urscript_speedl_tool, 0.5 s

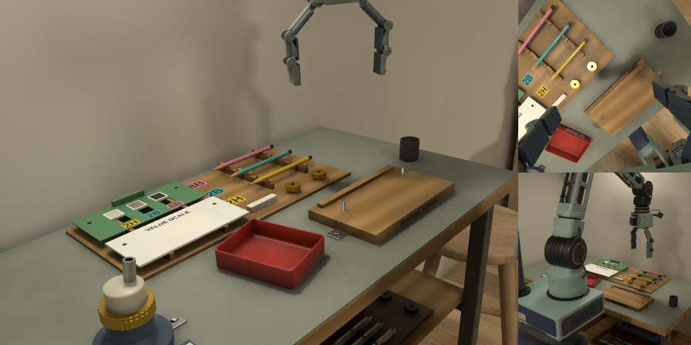R 117 201 861, 1 100 0, 97 -1 24, 134. Base. Camera 396, -2 39 92, 100 6 0

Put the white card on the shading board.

speedl(in_tool([-0.066, -0.175, 0.050, -0.01, -0.01, 0.71]), a=5)
rq_move(63)
set_base([0.000, 0.000, 0.000])
